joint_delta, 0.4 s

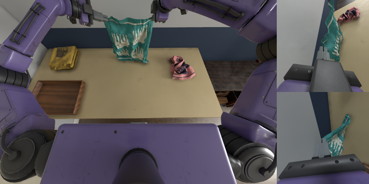R joints 121 30 71 86 -75 -68 -14, 671 -89 1194, 67 15 -73, -73 0 -68, 2. L joints 90 51 105 80 -45 -62 -70, 672 180 1189, 48 -72 -51, -74 -1 -67, 2. Torso joints 787. Base. Head 0 66. Camera 110 0 1480, 41 0 -91, 0 -100 0

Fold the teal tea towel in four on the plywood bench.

R505554481633485484584498 L463595480647481545540498 T497 B500500500
